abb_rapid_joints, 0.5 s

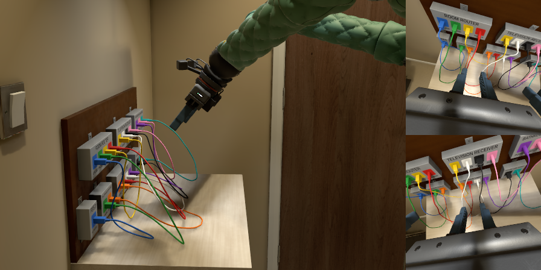R joints 110 30 -116 108 -120 64 -90, 860 -45 1086, 63 -1 -78, -2 -100 0, 30. L joints 113 35 -120 108 61 -58 84, 874 111 1094, 63 -1 -78, -2 -100 0, 29. Torso joints 717. Base. Camera 759 1258 1300, 4 -98 -20, -100 -4 0
T_ROB_R: MoveAbsJ [110.0,29.8,-116.0,107.5,-119.8,63.8,-90.2], vmax, fine, tool0;
T_ROB_R: g_MoveTo 29.7;
T_ROB_L: MoveAbsJ [112.9,35.0,-119.7,107.9,61.4,-58.3,83.6], vmax, fine, tool0;
T_ROB_L: g_MoveTo 29.3;
Set_torso [717.2];
Set_base [0.0,0.0,0.0];

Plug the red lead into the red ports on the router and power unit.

T_ROB_R: MoveAbsJ [114.7,42.4,-118.4,120.2,-128.8,64.8,-88.3], vmax, fine, tool0;
T_ROB_R: g_MoveTo 44.8;
T_ROB_L: MoveAbsJ [116.0,40.6,-120.2,119.2,51.6,-62.2,91.5], vmax, fine, tool0;
T_ROB_L: g_MoveTo 45.4;
